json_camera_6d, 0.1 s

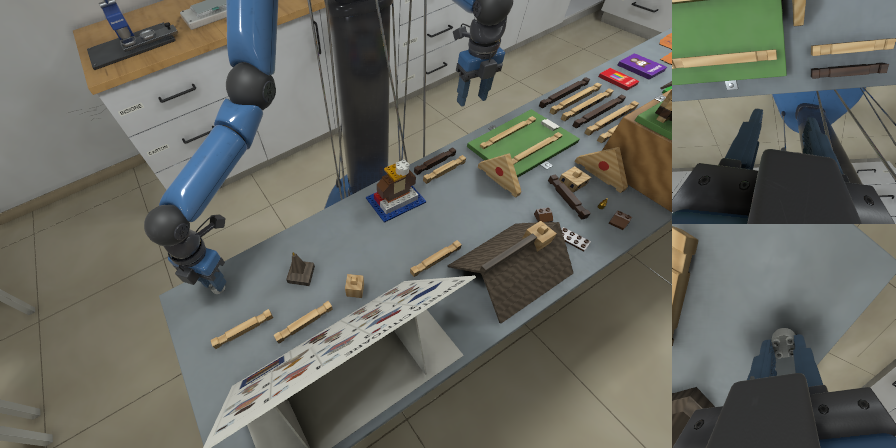R -282 134 835, 11 59 80, -93 -22 28, 25. L 357 -333 947, 11 59 80, -96 27 -7, 50. Base. Camera 750, -11 -59 -80
{"right": {"position": [-0.282, 0.134, 0.835], "rotation": [-0.339, 0.779, -0.527, -0.935, -0.216, 0.283], "gripper": 0.025}, "left": {"position": [0.357, -0.333, 0.947], "rotation": [0.258, 0.761, -0.595, -0.960, 0.269, -0.072], "gripper": 0.050}, "base": [0.000, 0.000, 0.000]}

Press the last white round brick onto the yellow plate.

{"right": {"position": [-0.272, 0.120, 0.826], "rotation": [-0.351, 0.776, -0.524, -0.930, -0.226, 0.290], "gripper": 0.000}, "left": {"position": [0.357, -0.333, 0.947], "rotation": [0.258, 0.761, -0.595, -0.960, 0.269, -0.072], "gripper": 0.050}, "base": [0.000, 0.000, 0.000]}
